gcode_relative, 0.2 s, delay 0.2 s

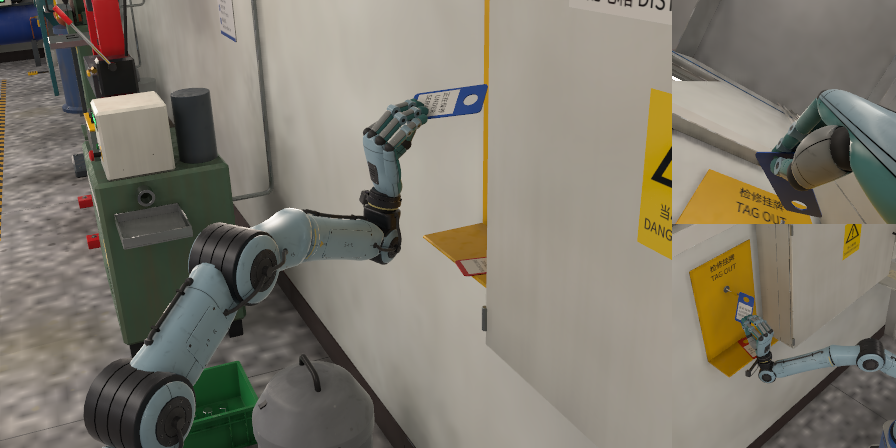R 985 -141 299, 58 -50 64, -51 39 77, 0, tips 18 47 147, 23 61 150, 5 61 148, -14 58 144, -32 60 130. Camera -407 -640 693, 83 40 -39, 41 -91 -6

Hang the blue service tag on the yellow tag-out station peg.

G91 G1 X3.2 Y-3.9 Z3.0 A-0.1 B-0.1 C0.1 S0.0
